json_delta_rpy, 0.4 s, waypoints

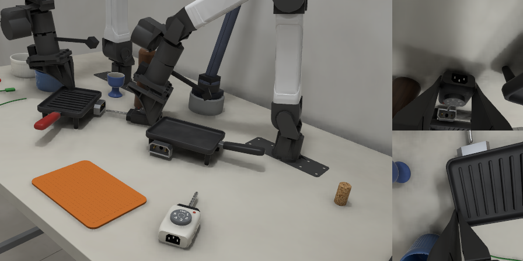R 284 -240 50, -11 17 -98, 84 55 0, 4. L 190 -14 18, 20 -29 -94, 84 54 1, 54. Camera 912 666 458, -72 -55 -42, -64 76 12

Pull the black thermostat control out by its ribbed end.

{"right": {"position": {"x": 0.3, "y": 0.1, "z": 0.1}, "rotation": {"roll": 0.0, "pitch": 0.0, "yaw": -0.1}, "grip": 0.00}, "left": {"position": {"x": -5.9, "y": 12.3, "z": -0.7}, "rotation": {"roll": -1.3, "pitch": -0.5, "yaw": 0.3}, "grip": 0.58}}
